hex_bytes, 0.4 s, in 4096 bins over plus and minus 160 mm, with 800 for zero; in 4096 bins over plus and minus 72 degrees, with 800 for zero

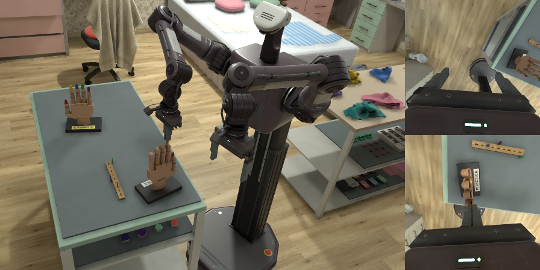R -49 879 1175, 0 100 0, -62 0 78, 1. L 148 712 835, 0 100 0, -70 0 72, 110. Base. Camera 1978, 6 59 81, 99 -10 0

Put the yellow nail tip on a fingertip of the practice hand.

80B7EA7FF800800800FF77FA8007FD800800800000800800800
